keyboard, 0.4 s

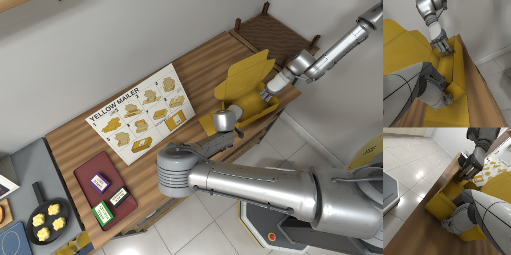R 369 890 589, -2 99 11, -84 4 -53, 4, tips 18 47 133, 25 67 134, 6 67 134, -11 65 131. L 163 871 441, -2 100 8, -59 5 -80, 1, tips 17 -39 134, 25 -56 136, 5 -55 134, -11 -54 132. Base. Camera 916, -4 90 43, 100 5 0

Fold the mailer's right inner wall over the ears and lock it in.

R> x4 L> z14 thumb -1 8 -1 index 2 -12 0 middle 0 -10 0 ring 0 -9 0
